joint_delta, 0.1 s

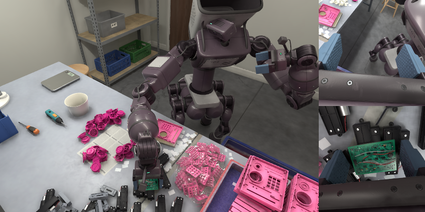R joints 92 65 -31 53 -116 83 6, 904 -502 43, 22 -3 -97, -6 -100 2, 88. L joints 95 38 -5 118 -60 89 -14, 567 41 358, -45 -82 -37, -89 45 9, 94. Torso joints 56. Camera 1319 -506 806, -75 9 -65, 13 99 -1

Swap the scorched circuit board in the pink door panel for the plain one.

R500500500500500500500478
